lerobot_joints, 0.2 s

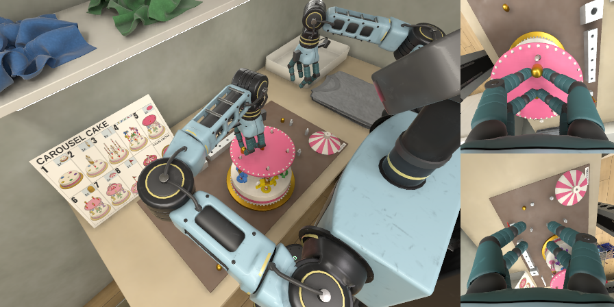R joints 120 78 -107 106 -81 100 48, 426 -391 1118, 0 0 -100, -93 36 0, 31, tips 18 -24 131, 19 24 131, -19 24 131, -19 -24 131. L joints 100 11 -88 96 -80 93 62, 396 -43 1092, 0 0 -100, 92 -40 0, 12, tips 19 14 130, 19 -15 131, -19 -7 127, -19 6 127. Torso joints 759. Base. Camera 108 334 1664, 43 -44 -79, -76 -65 -6
{"right_j1.pos": 120.0, "right_j2.pos": 78.4, "right_j3.pos": -107.0, "right_j4.pos": 105.5, "right_j5.pos": -81.2, "right_j6.pos": 100.4, "right_j7.pos": 48.0, "right_grip.pos": 28, "right_thumb_x.pos": 18.5, "right_thumb_y.pos": -24.1, "right_thumb_z.pos": 131.0, "right_index_x.pos": 18.6, "right_index_y.pos": 23.5, "right_index_z.pos": 130.9, "right_middle_x.pos": -18.6, "right_middle_y.pos": 23.6, "right_middle_z.pos": 130.9, "right_ring_x.pos": -18.6, "right_ring_y.pos": -24.0, "right_ring_z.pos": 131.1, "left_j1.pos": 99.7, "left_j2.pos": 10.7, "left_j3.pos": -88.2, "left_j4.pos": 95.6, "left_j5.pos": -80.2, "left_j6.pos": 92.6, "left_j7.pos": 61.8, "left_grip.pos": 11, "left_thumb_x.pos": 18.6, "left_thumb_y.pos": 13.6, "left_thumb_z.pos": 130.5, "left_index_x.pos": 18.6, "left_index_y.pos": -14.9, "left_index_z.pos": 130.9, "left_middle_x.pos": -18.6, "left_middle_y.pos": -6.6, "left_middle_z.pos": 127.4, "left_ring_x.pos": -18.6, "left_ring_y.pos": 6.5, "left_ring_z.pos": 127.4, "t1.pos": 759.0, "forward.pos": 0.0, "left.pos": 0.0, "turn_left.pos": 0.0}

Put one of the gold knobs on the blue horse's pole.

{"right_j1.pos": 120.0, "right_j2.pos": 78.4, "right_j3.pos": -107.0, "right_j4.pos": 105.5, "right_j5.pos": -81.2, "right_j6.pos": 100.4, "right_j7.pos": 48.0, "right_grip.pos": 29, "right_thumb_x.pos": 18.5, "right_thumb_y.pos": -24.4, "right_thumb_z.pos": 131.4, "right_index_x.pos": 18.6, "right_index_y.pos": 23.9, "right_index_z.pos": 131.0, "right_middle_x.pos": -18.6, "right_middle_y.pos": 24.0, "right_middle_z.pos": 131.0, "right_ring_x.pos": -18.6, "right_ring_y.pos": -23.7, "right_ring_z.pos": 131.2, "left_j1.pos": 99.6, "left_j2.pos": 11.0, "left_j3.pos": -88.2, "left_j4.pos": 95.9, "left_j5.pos": -80.3, "left_j6.pos": 92.6, "left_j7.pos": 61.8, "left_grip.pos": 0, "left_thumb_x.pos": 18.6, "left_thumb_y.pos": 5.7, "left_thumb_z.pos": 127.6, "left_index_x.pos": 18.6, "left_index_y.pos": -2.2, "left_index_z.pos": 126.3, "left_middle_x.pos": -18.6, "left_middle_y.pos": -3.0, "left_middle_z.pos": 125.8, "left_ring_x.pos": -18.6, "left_ring_y.pos": 2.4, "left_ring_z.pos": 125.8, "t1.pos": 759.0, "forward.pos": 0.0, "left.pos": 0.1, "turn_left.pos": 0.0}
